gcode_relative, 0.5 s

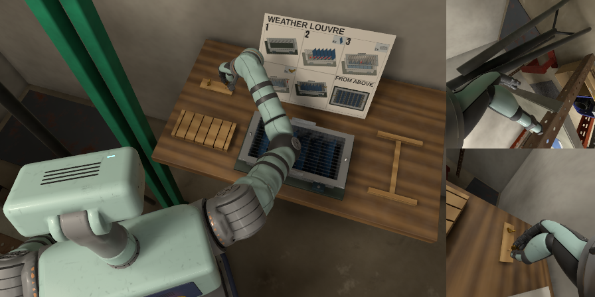R 586 -369 957, 1 -1 -100, 90 43 0, 6, tips 12 29 104, 18 47 106, 3 49 106. L 343 206 738, -46 74 -49, -87 -27 40, 81, tips 13 10 103, 18 -89 104, 3 -90 105. Base. Camera -167 -179 1968, 44 -9 -89, -28 -96 -5

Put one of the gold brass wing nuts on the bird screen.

T1 G91 G1 X-104.5 Y-5.9 Z18.2 A0.2 B0.2 C0.7 S0.0
T2 G91 G1 X-0.3 Y-0.2 Z0.2
